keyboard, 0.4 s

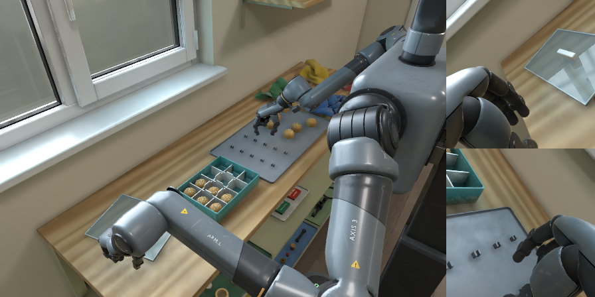R 158 705 1081, -3 100 1, -99 -3 16, 26, tips 17 17 123, 26 75 125, 6 44 75, -13 40 66. L -222 633 446, 0 100 0, 77 0 -64, 29, tips 17 -24 123, 26 -70 125, 6 -70 124, -13 -40 67. Base. Camera 801, -1 59 81, 100 1 0

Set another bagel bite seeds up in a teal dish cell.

R> d72 f1 w66 e4 l1
